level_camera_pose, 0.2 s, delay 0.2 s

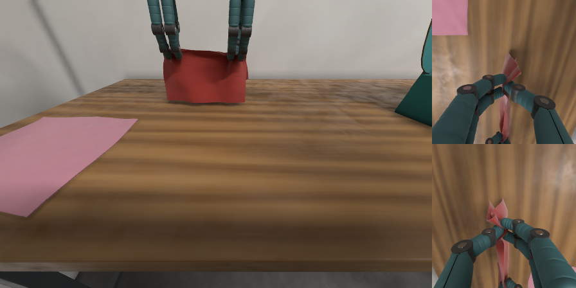R 44 16 368, -1 99 11, -3 11 -99, 0, tips 0 -9 146, 12 3 147, -12 4 147. L -93 13 372, 0 99 11, 3 -11 99, 0, tips 0 8 146, 12 -5 147, -12 -5 147. Base. Head 0 35. Camera 940, 0 57 82, 100 0 0
R511504342499599511497511401000t500500500i500500500m500500500 L477503343500599511503489599000t500500500i500500500m500500500 B500500500 E500500

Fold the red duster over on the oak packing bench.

R511505336500599512499512401000t500525486i500482490m500481490 L477504336500599512501488599000t500474485i500520489m500519490
